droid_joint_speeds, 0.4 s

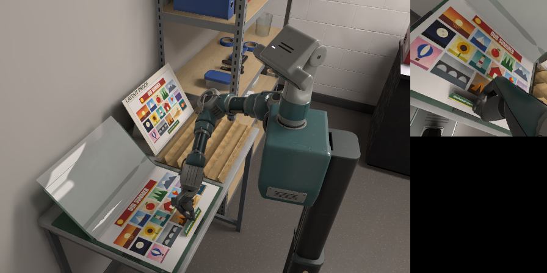R joints 64 33 -107 117 48 -82 111, 333 -31 28, -46 8 -88, 84 -30 -46, 0, tips 15 40 124, 17 55 125, 7 45 64, -10 42 58, -22 41 52. Torso joints 849. Base. Camera 117 784 1084, 16 -77 -62, -97 -23 3

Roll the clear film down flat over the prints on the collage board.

[0.00, 0.00, 0.00, 0.00, 0.00, 0.00, 0.00, 0.96, -0.001, -0.015, 0.000, -0.002, 0.012, 0.000, 0.000, 0.002, 0.010, 0.000, 0.000, 0.005, -0.001, 0.002, 0.006, 0.000, 0.000, 0.000, 0.000]
